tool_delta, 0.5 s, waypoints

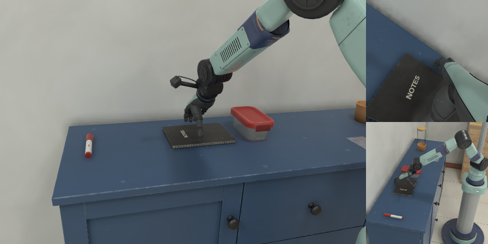R 45 384 890, -4 99 -11, -21 10 97, 96, tips 15 -37 106, 21 130 107, 4 130 108, -13 131 105, -31 125 83. Camera 406, 1 37 93, 100 -3 0

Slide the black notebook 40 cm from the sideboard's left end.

R492509498t500500501i500500500m500500500r500500500l500500499
